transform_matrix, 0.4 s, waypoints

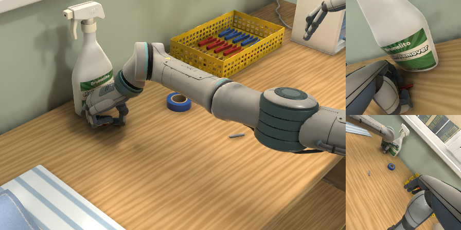R 469 0 198, 0 0 -100, 90 43 0, 93, tips 15 -10 122, 21 103 119, 4 105 123, -13 105 119, -28 101 98. L 754 422 -4, 6 -6 -100, -69 -72 0, 6, tips 18 -30 104, 18 -65 104, 7 -37 87, -9 -31 79, -18 -32 71. Camera -50 919 674, 62 -54 -57, -65 -76 2
right matrix: -0.434 0.901 0.001 0.469 0.901 0.434 0.001 0.000 0.000 0.002 -1.000 0.198; gripper: 0.093; thumb: 0.015 -0.010 0.122; index: 0.021 0.103 0.119; middle: 0.004 0.105 0.123; ring: -0.013 0.105 0.119; little: -0.028 0.101 0.098
left matrix: 0.720 -0.692 0.057 0.754 -0.690 -0.722 -0.056 0.422 0.080 0.001 -0.997 -0.004; gripper: 0.006; thumb: 0.018 -0.030 0.104; index: 0.018 -0.065 0.104; middle: 0.007 -0.037 0.087; ring: -0.009 -0.031 0.079; little: -0.018 -0.032 0.071

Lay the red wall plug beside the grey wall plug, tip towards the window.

right matrix: -0.434 0.901 0.001 0.470 0.901 0.434 0.001 0.000 0.001 0.001 -1.000 0.198
left matrix: 0.718 -0.694 0.052 0.754 -0.692 -0.720 -0.056 0.422 0.076 0.004 -0.997 -0.007; gripper: 0.000; thumb: 0.018 -0.035 0.104; index: 0.019 -0.058 0.104; middle: 0.007 -0.036 0.087; ring: -0.009 -0.031 0.078; little: -0.018 -0.033 0.071
